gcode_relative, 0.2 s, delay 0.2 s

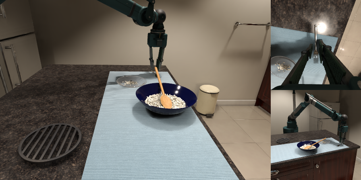R 1026 -419 55, 0 0 -100, 80 -60 0, 27. Camera 96 -1080 394, 68 61 -41, 67 -74 2

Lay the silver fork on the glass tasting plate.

G91 G1 X0.7 Y1.3 Z-10.5 A0.0 B0.0 C0.0 S24.4
